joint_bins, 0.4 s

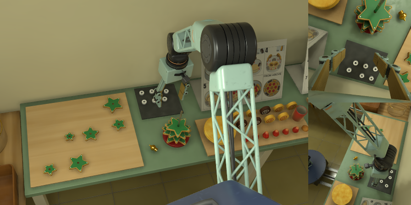R joints 3 45 94 0 43 -13, 858 -46 95, -2 0 -100, -17 99 0, 100. Torso joints 148. Base. Camera -92 374 1424, 57 -21 -80, -24 -97 8

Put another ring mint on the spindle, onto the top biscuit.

127 138 109 127 138 159 145 128 128 128 128
